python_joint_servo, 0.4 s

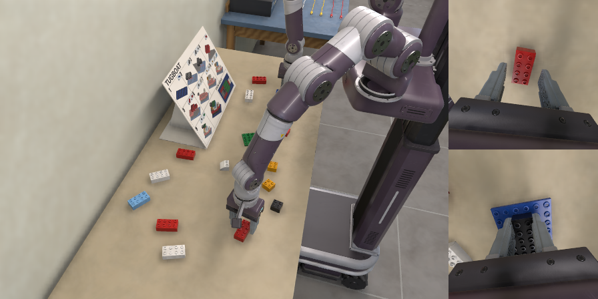R joints 8 58 38 96 0 -12 -99, 325 -224 27, 0 0 -100, -100 -3 0, 30. L joints 47 58 48 49 0 25 -150, 349 497 43, -1 -1 -100, 97 -23 0, 53. Torso joints 828. Base. Camera 259 1092 954, 18 -68 -71, -96 -27 2
right.servo_j([0.137, 1.019, 0.659, 1.670, 0.002, -0.204, -1.734])
right.gripper.move(0.030)
left.servo_j([0.817, 1.013, 0.835, 0.861, -0.002, 0.441, -2.616])
left.gripper.move(0.053)
torso.move(0.828)
base.move(0.000, 0.000, 0.000)

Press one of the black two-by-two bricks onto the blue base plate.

right.servo_j([0.140, 1.023, 0.654, 1.665, -0.018, -0.191, -1.710])
right.gripper.move(0.045)
left.servo_j([0.817, 1.097, 0.809, 0.811, -0.008, 0.435, -2.610])
left.gripper.move(0.019)
